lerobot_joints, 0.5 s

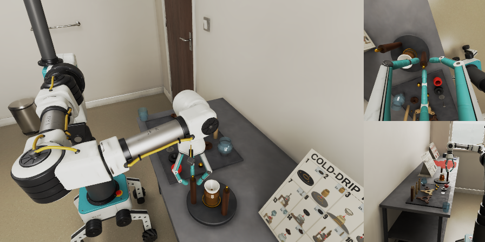R joints 102 94 -91 100 -90 95 59, 402 -520 909, 0 0 -100, -61 79 0, 34, tips 0 -23 200, 20 11 199, -21 12 200. Torso joints 286. Base. Camera 230 -982 1497, 25 78 -57, 94 -34 -5
{"j1.pos": 101.5, "j2.pos": 94.0, "j3.pos": -91.4, "j4.pos": 100.4, "j5.pos": -89.7, "j6.pos": 94.9, "j7.pos": 58.9, "grip.pos": 19, "thumb_x.pos": 0.0, "thumb_y.pos": -23.1, "thumb_z.pos": 199.5, "index_x.pos": 20.1, "index_y.pos": 11.4, "index_z.pos": 199.4, "middle_x.pos": -20.5, "middle_y.pos": 12.0, "middle_z.pos": 199.7, "t1.pos": 286.1, "forward.pos": 0.0, "left.pos": 0.0, "turn_left.pos": 0.0}

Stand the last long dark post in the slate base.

{"j1.pos": 103.7, "j2.pos": 85.0, "j3.pos": -84.9, "j4.pos": 102.1, "j5.pos": -86.5, "j6.pos": 103.3, "j7.pos": 69.9, "grip.pos": 20, "thumb_x.pos": 0.0, "thumb_y.pos": -23.4, "thumb_z.pos": 199.6, "index_x.pos": 20.1, "index_y.pos": 11.5, "index_z.pos": 199.4, "middle_x.pos": -20.2, "middle_y.pos": 12.0, "middle_z.pos": 199.6, "t1.pos": 286.1, "forward.pos": 0.0, "left.pos": 0.0, "turn_left.pos": 0.0}
